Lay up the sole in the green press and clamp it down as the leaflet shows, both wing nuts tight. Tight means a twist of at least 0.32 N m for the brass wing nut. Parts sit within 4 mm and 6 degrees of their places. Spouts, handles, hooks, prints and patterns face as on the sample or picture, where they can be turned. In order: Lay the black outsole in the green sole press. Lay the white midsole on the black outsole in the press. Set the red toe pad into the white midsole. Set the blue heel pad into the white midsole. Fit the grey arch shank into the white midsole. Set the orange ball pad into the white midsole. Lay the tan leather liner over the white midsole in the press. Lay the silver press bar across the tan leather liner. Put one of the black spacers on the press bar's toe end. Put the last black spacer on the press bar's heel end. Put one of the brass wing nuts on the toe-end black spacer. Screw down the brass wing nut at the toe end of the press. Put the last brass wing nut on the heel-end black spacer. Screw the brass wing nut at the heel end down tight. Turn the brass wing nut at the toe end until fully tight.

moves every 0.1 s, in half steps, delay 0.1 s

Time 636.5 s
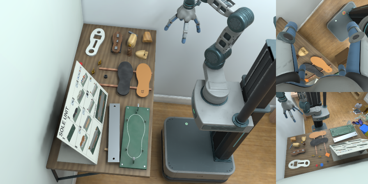C555 R581783565500600500498500400160t500407658i593500658m500593658r407500658e636727523

hold
R500494500
R500480500e502482501
R500466500e498464496
R500460500e498456496
R501466498e498466499
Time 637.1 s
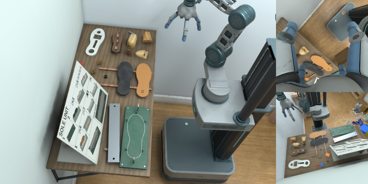C555 R581778565500600500498500400160t500407658i593500658m500593658r407500658e636723523

R500482500e500482500
Re500496500
hold
hold
hold
B502500500
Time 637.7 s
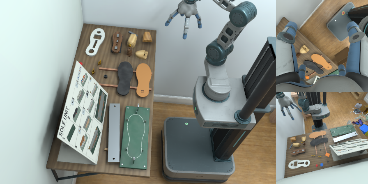C555 R581775565500600500498500400160t500407658i593500658m500593658r407500658e636719523

B512500498
B527500495
B541500492
R496500499 B550499490
B553499489
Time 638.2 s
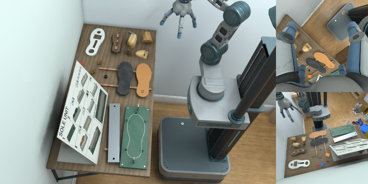C555 R571775566500600500497500400160t500407658i593500658m500593658r407500658e626719523

B551499490
B545500493
B533500495
B518500497
hold
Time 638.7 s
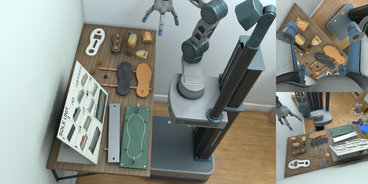C555 R547775569500600500493500400160t500407658i593500658m500593658r407500658e600719525

hold
hold
hold
hold
Ri505500498r495500498
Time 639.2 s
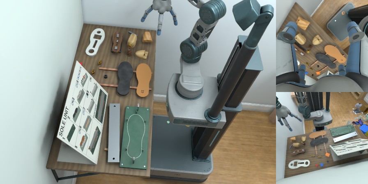C555 R547775569500600500493500400160t500407658i593500658m500593658r407500658e600719525

Ri515500493r485500493
Ri525500485r475500485
hold
Ri514500490r486500490
Ri511500491r489500491
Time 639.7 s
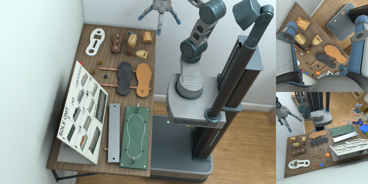C555 R547775569500600500493500400160t500407658i614500647m500593658r386500647e600719525

Ri507500494r493500494
hold
hold
hold
Re512500501
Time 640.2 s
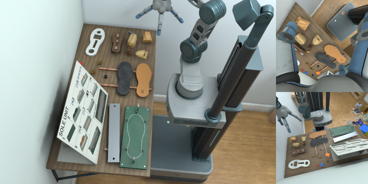C555 R547775569500600500493500400160t500407658i624500638m500593658r376500638e600719525

hold
hold
R496504495500504500500t500503500m500497500e503506490
R489510487500510500500t500512500m500488500e495508479
R484514478500516500500e486510475
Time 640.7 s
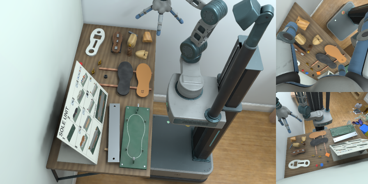C555 R547776569500600500491500400160t500409658i624500638m500592658r376500638e602719524

R477518474500520500500t500511500m500489500e485510477
R470528466500526500500t500511499m500490499e485510479
R465536460500534500500t500511500m500489500e486508482
R459542451500540500500t500511500m500489500e490506493
R454548447500542500500t500512500m500489500
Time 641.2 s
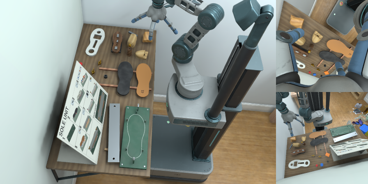C555 R539784560500600500467500406126t500428658i624500638m500574658r376500638e598722519

R452550443500544500500t500512500m500489500
R452550443500544500500t500511500m500489500
R452550443500544500500t500505500m500490500
R452550443500546500500t500504500m500496500
R452550443499546502500t500501500m500500499
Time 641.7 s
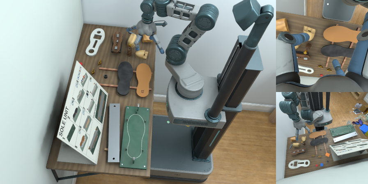C555 R527797545501600500432501427097t500443658i624500638m500558658r376500638e594723518

R452550443499546502500t500508499i498500502m500490499r502500502
R452550443499546502500t500501500i501500500m500497500r499500500
R452550443499544502500t500508499i498500502m500488499r502500502
R454550444499544502500t500497500i501500499m500502500r499500499
R454548447500544500500
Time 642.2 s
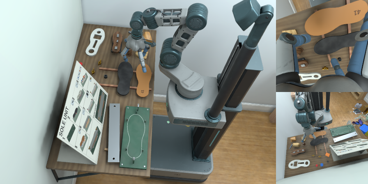C555 R514811530500600500408500461083t500449657i623500639m500551657r377500639e581721516

R456542451500540500500
R462538457499536502500
R471532464499528502500
R478524472499522502500
R483516480500516503500
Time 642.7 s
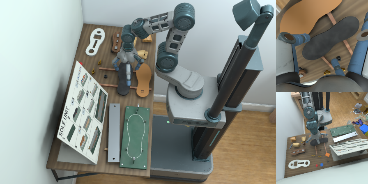C555 R504821518501600500400501493091t500445657i624500638m500555657r376500638e566719513

R489512487502512501500
R495506494500506500500
hold
hold
hold
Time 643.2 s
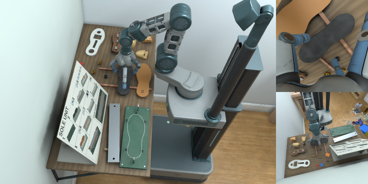C555 R502823516500600500400500501091t500445657i624500638m500555657r376500638e562719511

hold
R500510500
R500524500
R498538499
R500546500e462498512
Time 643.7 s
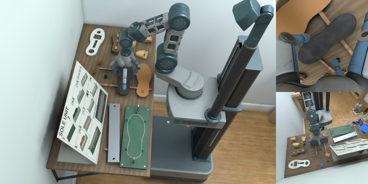C555 R502827516500600500400500500091t500445657i624500638m500555657r376500638e560718511

R500544500e464500519
R500536503e470502518
R500526500e479502512
R500516500e487502508
R500508500
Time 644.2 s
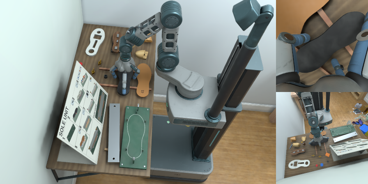C555 R502836516501600500400501500091t500445657i624500638m500555657r376500638e551719515

hold
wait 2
Rt500506500m500494500
Rt500512500m500488500
Rt500512500m500488500
Rt500500501m500488500
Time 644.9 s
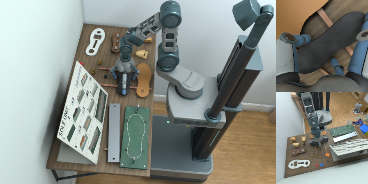C555 R502837516500600500400500500082t500450657i624500638m500551657r376500638e550719515

Rt500496500
Rt500509498i497500502m500488497r503500502
Rt500521494i493500506m500478492r507500506
Rt500528491m500470487
Rt500525492i493500505m500469487r507500505
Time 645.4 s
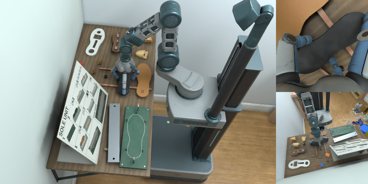C555 R502837516500600500400500500070t500453657i622500640m500543657r378500640e550719515

Ri493500505m500466486r507500505
Rt500521494i493500505r507500505
Ri493500505r507500505
hold
hold
R501486498t500519494i493500505r507500505
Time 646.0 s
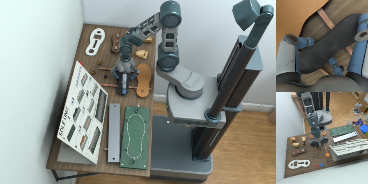C555 R502837516500600500400500500064t500459656i615500645m500541657r385500645e550719515

R502474494e526498512
R503464475e535498513
R509460454e537498510
R513458425e536498509
R517458406e526498509
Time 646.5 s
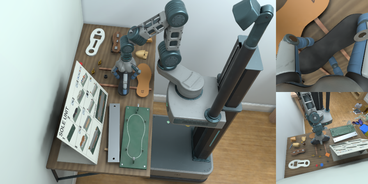C555 R503829509500600500400500501064t500459656i614500646m500541657r385500646e557718517

R522458395e514500508
R521456386e503500500
R523460383
R522464382
R520468381
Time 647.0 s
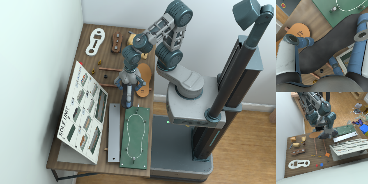C555 R508818480500600501400500501064t500459656i615500646m500541657r385500646e560718517

R522472382
R523478380
R524482379
R522488378
R523498380
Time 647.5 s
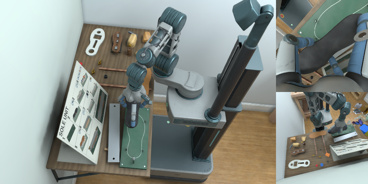C555 R514812448500600501400500501064t500459656i615500646m500541657r385500646e552718504

R521518389
R518536404
R511550437
R505556466
R501548488
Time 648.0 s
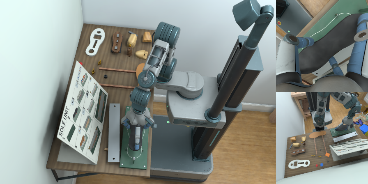C555 R519820424501600501400501501064t500459656i615500646m500541657r385500646e545720482

R500534500
R500516503
hold
hold
hold
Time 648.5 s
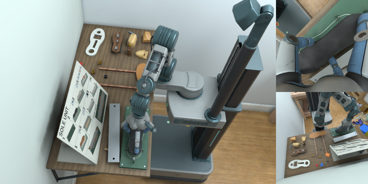C555 R519827423500600500400500500064t500459656i614500646m500541657r385500646e543721478

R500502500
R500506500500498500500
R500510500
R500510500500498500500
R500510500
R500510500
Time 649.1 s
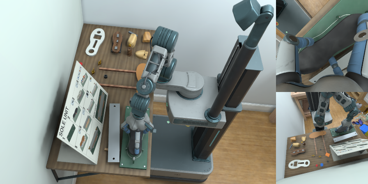C555 R519829423500600500400500499064t500459656i614500646m500541657r385500646e542721477

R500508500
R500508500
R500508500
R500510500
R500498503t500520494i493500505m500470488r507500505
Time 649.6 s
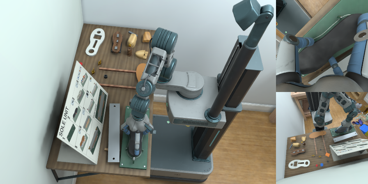C555 R519831423500600500400500499059t500460656i613500647m500538656r387500647e542722475

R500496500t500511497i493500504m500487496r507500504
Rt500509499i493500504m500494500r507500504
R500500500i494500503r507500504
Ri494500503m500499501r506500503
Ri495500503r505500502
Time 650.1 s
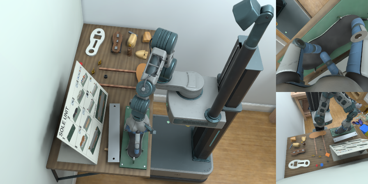C555 R519831423500600500400500499002t500485649i603500653m500506645r398500653e542722475

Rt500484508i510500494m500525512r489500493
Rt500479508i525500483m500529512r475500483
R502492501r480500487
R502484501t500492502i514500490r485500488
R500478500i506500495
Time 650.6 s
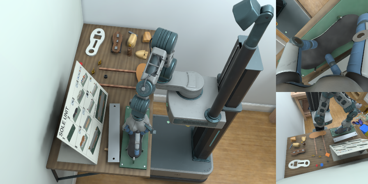C555 R519830423500600500400500499046t500467657i621500641m500532657r381500642e542721476

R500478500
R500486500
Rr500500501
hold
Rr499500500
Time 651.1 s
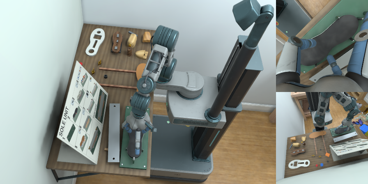C555 R519826423500600500400500499050t500466658i624500638m500534657r376500638e543721478

hold
hold
R500504500500498500500
R500510497
R500512497
R500510500
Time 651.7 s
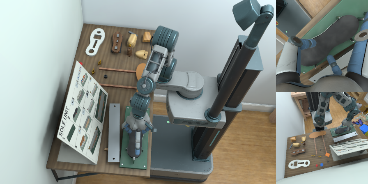C555 R519827423500600500400500498050t500466658i624500638m500535657r376500638e543721477

R500510500
R500510500
R500510500
R500510500
R500510500
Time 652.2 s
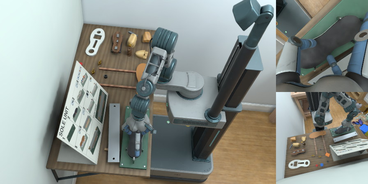C555 R519830423500600500400500498050t500466658i624500638m500535657r376500638e542722475

R500510500
R500510500
R500512500
R500512500
R500500500
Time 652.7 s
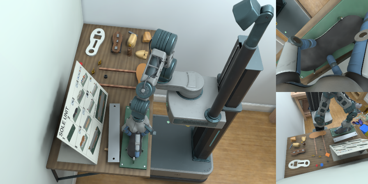C555 R519833422500600500400500498050t500466657i624500638m500535657r376500638e541722474

hold
R500500500
hold
Rt500499500
hold
R500498500m500500501
R500486500
R500474500
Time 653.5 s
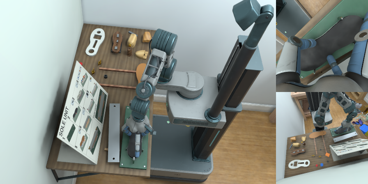C555 R519833423500600500400500498051t500465657i624500638m500535657r376500638e541722474

R499470502
R500472500m500500499
R500484500
R500494500
hold
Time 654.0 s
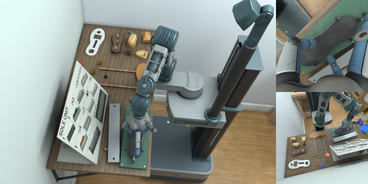C555 R519826423500600500400500498051t500465657i624500638m500535657r376500638e543721477

hold
hold
R500502500500498500500
R500506500
R501510498
R501512498
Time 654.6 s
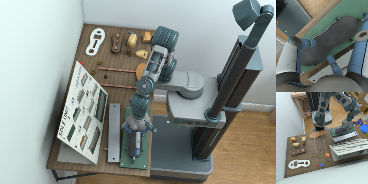C555 R519827422500600500400500497051t500465657i624500638m500535657r376500638e543721477

R500512500
R500510500
R500510500
R500510500
R500510500
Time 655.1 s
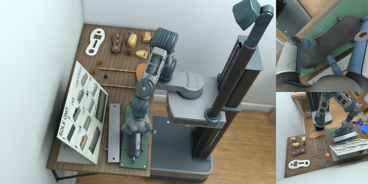C555 R519830422500600500400500497051t500465657i624500638m500535657r376500638e542721475

R500510500
R500512500
R500512500
R500510500
R500500500
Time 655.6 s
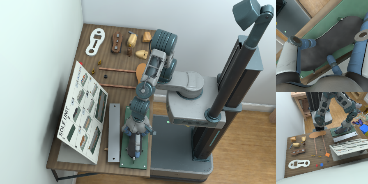C555 R519833422500600500400500497050t500465657i624500638m500535657r376500638e541722473

hold
hold
Rt500501500
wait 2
R500498500
R500486500
R500474500
R500470500
R500472500
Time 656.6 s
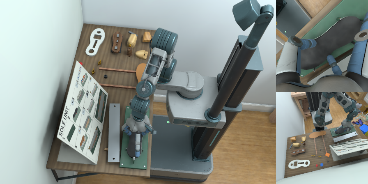C555 R519830422500600500400500497050t500466657i624500638m500535657r376500638e542721475

R500484500
R500494500
hold
hold
R499488502
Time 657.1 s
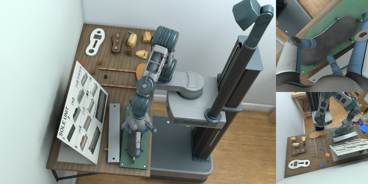C555 R519826422500600500400500497050t500466657i624500638m500535657r376500638e543721477

R498474506
R491464523
R481462543500502500500
R470472572500504500500
R461486595500504500500t500493500m500506500
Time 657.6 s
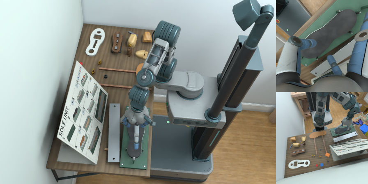C555 R516819429500600500400500498050t500466657i624500638m500535657r376500638e545719484

R456492609500504500500t500490500m500510500
R452492613502506501500t500491500
R451492615503506500500
R451492615501506498500
R452494616500506500500
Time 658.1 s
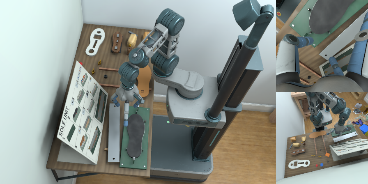C555 R504816458500600500400500502069t500456657i624500638m500544657r376500638e549718501

R454496615502506501500
R452498613
R450498612502504501500
R451500615502506501500
R451502615502506501500
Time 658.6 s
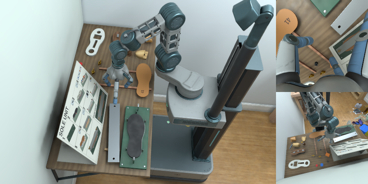C555 R490816492500600500400500507070t500456657i624500638m500545657r376500638e551719513

R449504614502506501500
R451504615502506501500
R451506615502506501500
R452508613502506501500
R452508613e457522543
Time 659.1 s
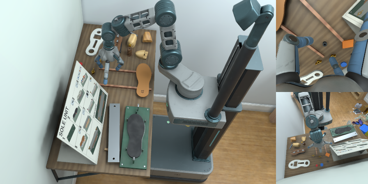C555 R478817519500600500401500512070t500456657i624500638m500545657r376500638e544720519

R452508613502504501500
R451510615502506501500
R449512614502506501500
R450512612502506501500
R450512612502506501500
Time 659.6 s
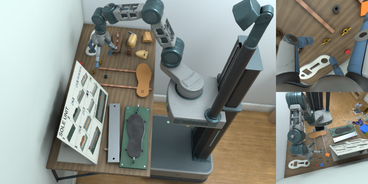C555 R464820553501600500401501516070t500456657i624500638m500545657r376500638e529730533

R452512606502506501500
R454512600
R462510586500504503500
R468508568
R475506544502502501500
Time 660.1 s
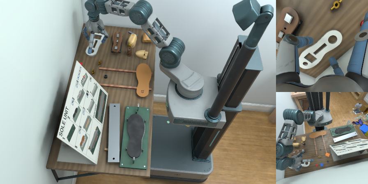C555 R455822577500600499402501520070t500456657i624500638m500545657r376500638e518742544

R484504528
R492502514502502501500
hold
hold
hold
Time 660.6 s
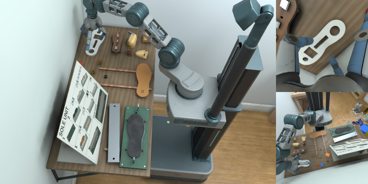C555 R452823582500600500402500521070t500456657i624500638m500545657r376500638e514748547

hold
R500510500
R500522500
R500538500
R501548498
